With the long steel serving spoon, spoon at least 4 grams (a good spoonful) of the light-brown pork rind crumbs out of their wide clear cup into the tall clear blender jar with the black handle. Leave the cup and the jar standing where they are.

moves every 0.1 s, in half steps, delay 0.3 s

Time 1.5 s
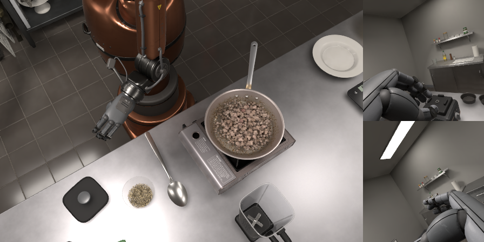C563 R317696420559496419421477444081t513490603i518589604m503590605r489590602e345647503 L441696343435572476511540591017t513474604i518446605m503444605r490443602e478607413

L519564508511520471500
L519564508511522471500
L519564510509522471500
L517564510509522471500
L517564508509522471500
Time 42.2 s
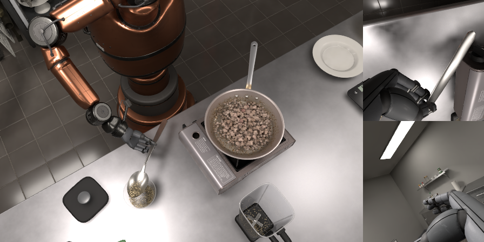C563 R317696420559496419421477444081t513490603i518589604m503590605r489590602e345647503 L468767362594503467507401511000t513468604i517458604m505459603r490460601e390697428

Re500500500 L535418491e507418471
L549426489500502498500t503471485m500507496e516426463
L566438487e527436450
L576450484500502500500e543440434
L582464480500502500500
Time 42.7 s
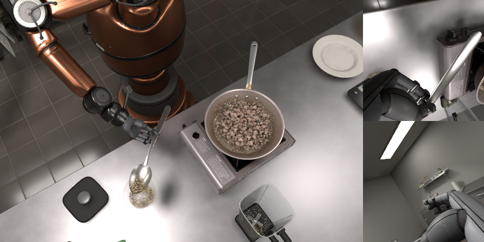C563 R317696421559496419421477444081t513490603i518589604m503590605r489590602e345648503 L474743361594503467507401511000t512468604i517459604m504458603r490458602e388674423

L586476481
L588482481500502498500
L588486481
L591488479500504500500
L591492479e607456436
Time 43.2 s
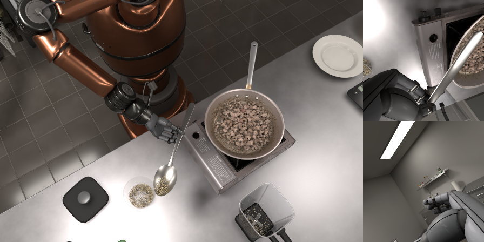C563 R317696420559496419421477444081t513490603i518589604m503590605r489590602e345647503 L495733356594502465506401510000t512468604i517459604m505458603r490458602e401658405

L590494481500502500500e610466445
L590498481500502500500e609474455
L591502479500504500500t504471484i499515492m500508495r501507496e612480461
L589504479e612488469
L588504481500502500500e611488479
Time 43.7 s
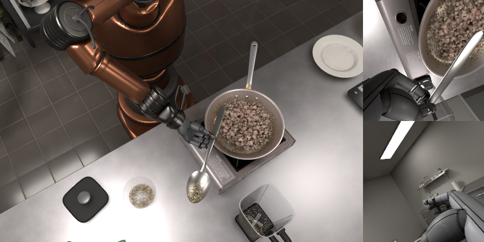C563 R318696420559496419421477444081t513490603i518589604m503590605r489590602e345647503 L520730350593502463506401509000t512468604i517459604m505458603r490458602e426648387

L590504481500502500500i498513493m497507496r501505497e612492485
L590504481500502500500e607498493
L588506481500504500500e603502498
L588506481e596508504
L584502480500502500500i497512494e590510507
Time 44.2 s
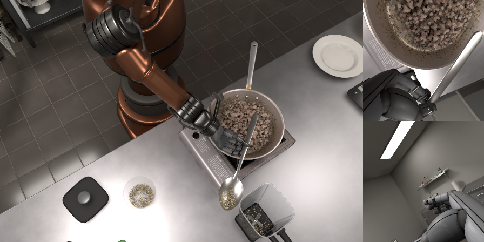C563 R317696420559496419421477443081t513490603i518589604m503590605r489590602e345647503 L544732345592501461505400509000t513468604i519459604m504458603r489458601e456645380

L576504484500502500500e577512510
L562502488500502500500e561512510
L535502493e535508508
Lt504471484m503508495
hold
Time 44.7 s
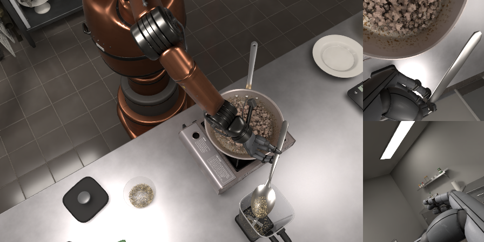C563 R318696420559496419421477444081t513490603i518589604m503590605r489590602e345647503 L567733340591501459504400508000t513468604i520459604m502458603r489458601e480647380

hold
hold
hold
L502498502502500498500
L502490504511500495500
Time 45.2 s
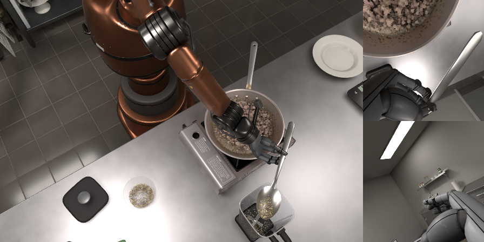C563 R317696420559496419421477444081t513490603i518589604m503590605r489590602e345647503 L569733339591501459505400508000t513468604i520459604m502458603r489458601e485648381

L501478506519502492500
L504468502525504488500
L510466499529508487500i496513493
L513464491530510485500
L513464487530512483500
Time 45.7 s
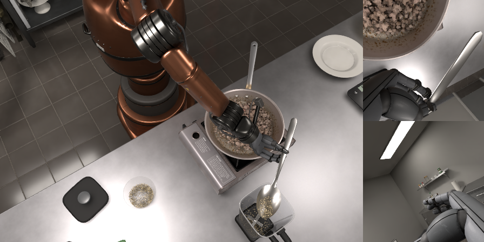C563 R318696420559496419421477444081t513490603i518589604m503590605r489590602e345647503 L570730340591501458500400497000t513468604i520459604m502458603r489458601e481649380

L512464483530512483500i498515492m502509495
L510464481530512483500
L506466479528512483500
L504468476528512483500
L503468474528512481500i499516491m500508495r501504498
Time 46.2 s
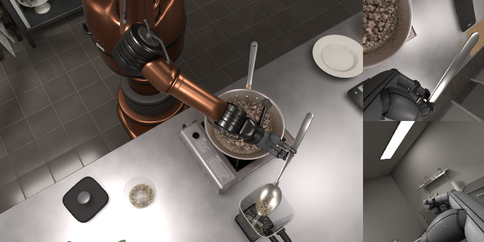C563 R318696420559496419421477444081t513490603i518589604m503590605r489590602e345647503 L573721336586502449484406470000t513468604i517458604m503458603r489459601e469656376

L499468472528512481500e473552493
L495470469526512481500e479552494
L491472467526512479500i498515492m499507496e480546498
L491474469526512479500e484544498
L489476469524512478500e486550501
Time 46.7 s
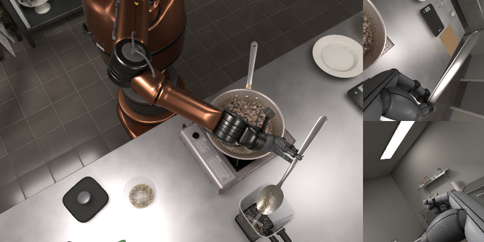C563 R318696420559496419421477444081t513490603i518589604m503590605r489590602e345647503 L573712329580503440464422449000t513468604i518458604m506458603r489459601e461667374

L485476466525512476500
L482476464525512476500
L479480466525512476500
L477482466525512476500e491548507
L475484467523512476500e493554509
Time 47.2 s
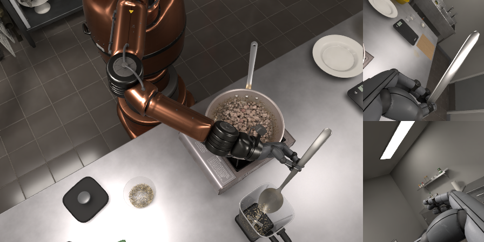C563 R317696420559496419421477444081t513490603i518589604m503590605r489590602e345648503 L570705319573503432444446437000t513468604i518458604m506458603r489459601e457680374

L473486469521512476500
L475490473518510478500
L478492478514508483500
L487494487507506491500
L496498496502502496500
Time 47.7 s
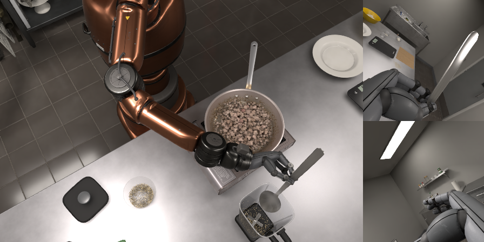C563 R318696420559496419421477444081t513490603i518589604m503590605r489590602e345647503 L563701310566503425428474436000t513468604i518458604m506458603r490459601e455692376

Lt505471484m498508495
hold
L500492502
L502466502498500502500
L504438504496498504500
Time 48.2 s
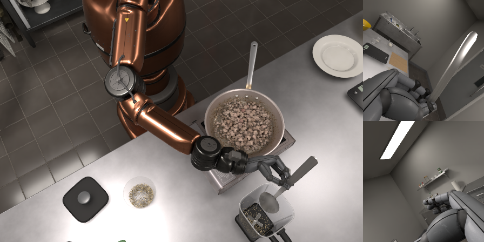C563 R317696420559496419421477444081t513490603i518589604m503590605r489590602e345647503 L560701307564503423425482437000t513468604i519458605m504458603r490459600e454696377

L503414506493496507500
L497408508491492511500
L463440504492488517500
L427484503494486523500
L409522501496486524500
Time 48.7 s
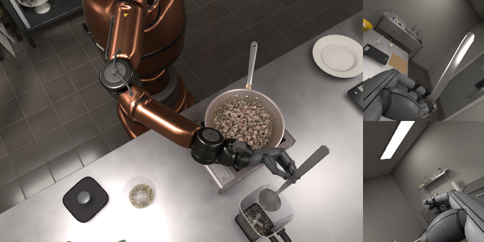C563 R317696420559496419421477444081t513490603i518589604m503590605r489590602e345647503 L561687308565502424427477436000t514468604i519458605m502459602r490460600e453687375

L407540505498484522500
L409548509498484520500
L410548515500484518500
L409546521501484514500
L409546523501484512500
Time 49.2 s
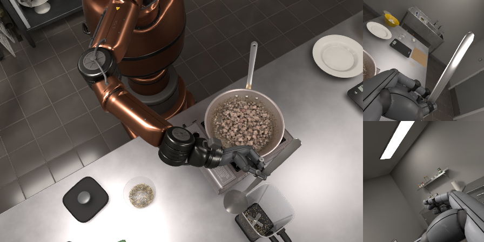C563 R317696420559496419421477444081t513490603i518589604m503590605r489590602e345647503 L540688309573513433442461428000t514468604i519458605m502459602r490460600e441678377

L411544527503482510500t503471484i497516491m502508495r500502499
L412544531503482510500
L414546536503484508500
L414546539504484504500m499507496r501502499
L415542542502482502500
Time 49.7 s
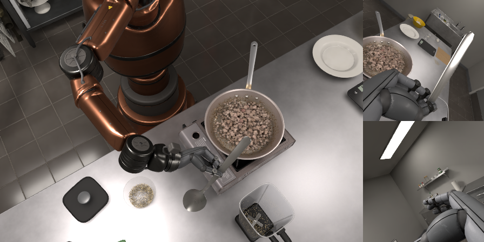C563 R317696420559496419421477444081t513490603i518589604m503590605r489590602e345647503 L516701316581523445459456420000t514468604i519458605m504459602r489460600e427681382

L417542544502482500500
L419544546502484498500
L421546550501486494500
L422546552497486490500
L424546555491486485500
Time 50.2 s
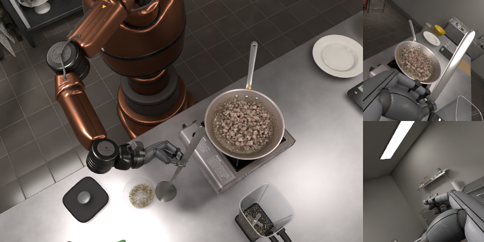C563 R317696420559496419421477444081t513490603i518589604m503590605r489590602e345647503 L493714327587526459473457414000t514468604i519458604m504458603r490459601e415687391

L432544551488488483500
L439542550488490481500
L447536543490492483500
L458528534489494485500
L478516518
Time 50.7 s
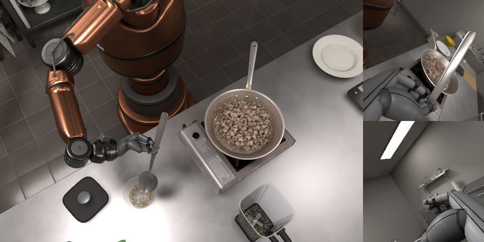C563 R317696420559496419421477444081t513490603i518589604m503590605r489590602e345647503 L473726341594513469477454414000t514468604i519458604m504458603r490459601e405698403

L493504505
hold
hold
L499516490509504495500
L496532481517508490500
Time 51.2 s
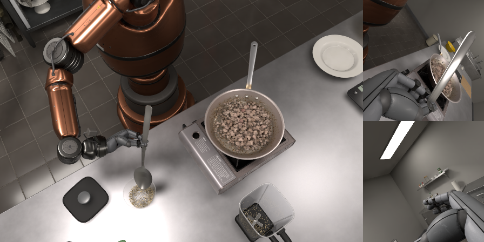C563 R317696420559496419421477444081t513490603i518589604m503590605r489590602e345647503 L465731347596502471476452416000t514468604i519458604m504458603r490459601e402704410

L496546476521510490500
L496550476519508492500
L497552486513504495500
L500550498502502498500
L503544514490498503500
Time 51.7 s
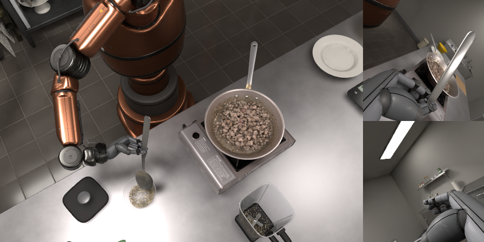C563 R317696420559496419421477444081t513490603i518589604m503590605r489590602e345647503 L464738343594500466469464412000t514468604i519458604m504458603r490459601e406708407

L505536527479496508500
L507528531473494509500
L505526529473494511500
L506528525473494509500e480496520
L506530523473494509500e480490514
